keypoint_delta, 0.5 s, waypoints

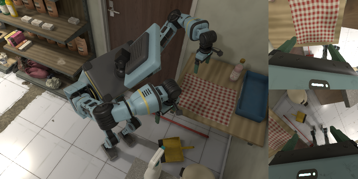R 167 909 592, 0 100 0, -77 0 -64, 110. L 420 893 936, 8 100 -3, -72 4 -70, 110. Base. Camera 1137, 0 77 64, 100 0 0

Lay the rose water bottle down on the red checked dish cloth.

R500500501 L539563537648484467556452524 B500500500
